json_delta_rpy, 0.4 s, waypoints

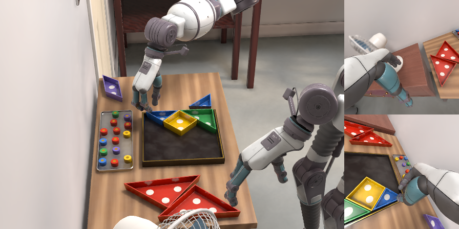R 617 -309 81, -12 -4 -99, 90 41 -13, 15, tips 21 40 153, 30 76 155, 6 76 154. L 591 317 247, 0 0 -100, -100 0 0, 119, tips 21 13 152, 30 -130 154, 6 -130 154. Base. Camera 1117 1041 1132, -31 -73 -61, -91 40 -1

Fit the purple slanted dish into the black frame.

{"right": {"position": {"x": 58.9, "y": -137.0, "z": -1.3}, "rotation": {"roll": -0.4, "pitch": 0.3, "yaw": 6.3}, "thumb": {"thumb_x": -0.1, "thumb_y": 0.1, "thumb_z": 0.0}, "index": {"index_x": 0.0, "index_y": -0.1, "index_z": 0.0}, "middle": {"middle_x": 0.0, "middle_y": -0.5, "middle_z": 0.1}}, "left": {"position": {"x": -0.2, "y": 0.0, "z": 0.0}, "thumb": {"thumb_x": -0.1, "thumb_y": 0.0, "thumb_z": 0.0}}, "base": {"forward": 0.1, "left": 0.0, "turn_left": 0.0}}
